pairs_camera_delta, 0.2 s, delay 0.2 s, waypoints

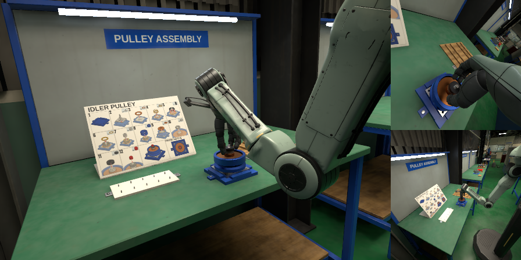R 118 59 825, 7 97 23, 61 -23 76, 50, tips 20 22 149, 31 90 150, 8 91 150, -13 48 80. Base. Camera 352, -7 -97 -23

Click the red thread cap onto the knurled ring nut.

position x=+0 y=-5 z=-1 rotation rx=-0.4 ry=-5.8 rz=-1.4 grip=-7 thumb thumb_x=+0 thumb_y=+5 thumb_z=+0 index index_x=+0 index_y=-4 index_z=+0 middle middle_x=+0 middle_y=-5 middle_z=+0 ring ring_x=+0 ring_y=+0 ring_z=+0 | base forward=+0 left=+0 turn_left=+0.0
